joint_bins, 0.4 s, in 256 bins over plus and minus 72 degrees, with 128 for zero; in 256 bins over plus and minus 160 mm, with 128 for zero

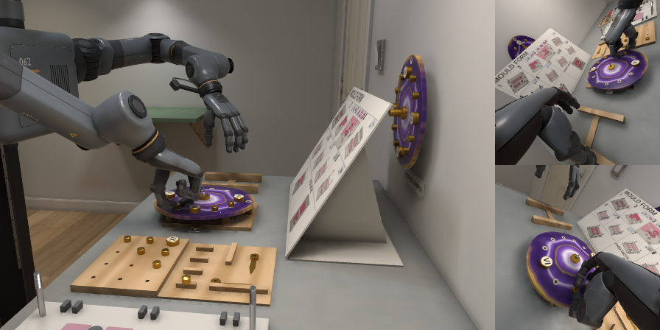R joints 88 84 -112 132 45 -27 52, 498 -145 28, 0 -1 -100, 77 64 0, 2, tips 18 31 107, 25 55 109, 6 45 64, -14 43 57. L joints 67 87 -70 115 -89 43 -173, 507 156 101, -1 0 -100, -80 60 0, 82, tips 17 3 124, 28 -96 124, 6 -96 125, -17 -96 121. Torso joints 625. Base. Camera 765 -876 313, -17 95 -25, 98 18 0

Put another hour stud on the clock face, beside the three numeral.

128 128 128 128 128 128 128 17 127 122 129 128 134 130 128 128 128 128 128 128 128 128 128 128 128 128 128 218 128 128 128 128 128 128 128 128 128 128 128 128 128 128 128 128
